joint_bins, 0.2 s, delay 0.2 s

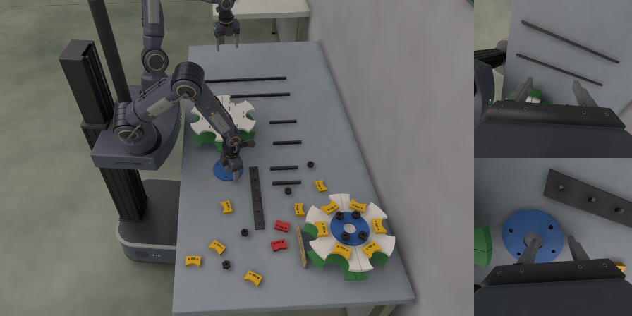R joints -8 49 -11 110 -28 25 -5, 433 -185 840, 0 0 -100, 51 -86 0, 60. L joints 23 4 5 105 -21 67 -77, 364 376 1092, 0 0 -100, 92 39 0, 81. Torso joints 573. Base. Camera 550 -1183 2036, -6 67 -74, 100 8 -1

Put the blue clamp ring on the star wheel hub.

128 128 128 128 128 128 128 140 128 128 128 128 128 128 128 188 128 128 128 128
